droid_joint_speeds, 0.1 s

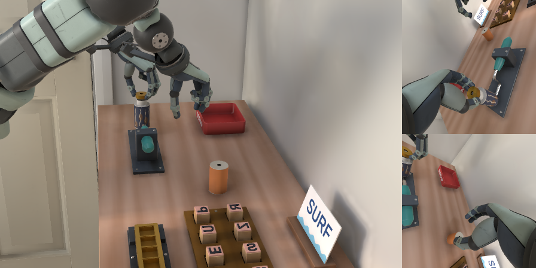R joints 145 46 48 130 54 6 -21, 456 -188 993, 0 0 -100, 98 18 0, 45, tips 13 10 104, 20 68 105, 5 68 105, -9 34 55. L joints 143 14 22 118 0 -1 -42, 475 65 937, -1 0 -100, -68 73 0, 22, tips 12 -23 104, 20 -58 105, 5 -59 105, -8 -35 48. Torso joints 686. Base. Camera -70 -1038 1415, 50 75 -43, 84 -54 3

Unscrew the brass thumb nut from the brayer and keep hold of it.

[0.00, -0.01, 0.00, 0.00, 0.00, 0.00, 0.01, 0.44, 0.000, 0.000, 0.000, 0.000, 0.000, 0.000, 0.000, 0.000, 0.000, 0.000, 0.000, 0.000, -0.01, -0.46, 0.83, 0.18, 1.82, 0.54, 2.64, 0.91, 0.000, 0.000, 0.000, 0.000, 0.000, 0.000, 0.000, 0.000, 0.000, 0.000, 0.000, 0.000, -0.001, 0.000, 0.000, 0.00]
